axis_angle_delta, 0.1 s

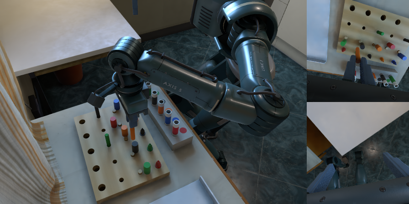R 372 -187 222, 0 0 -100, 0 -100 0, 110. L 397 440 214, 0 0 -100, 36 -93 0, 12. Base. Camera 375 849 727, -6 -67 -74, -100 7 1

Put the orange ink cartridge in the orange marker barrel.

left position: -2.7 -4.5 0.7; rotation: -0.83 0.56 0.06 0.4; gripper: 0.9
base: 0.0 0.0 0.0
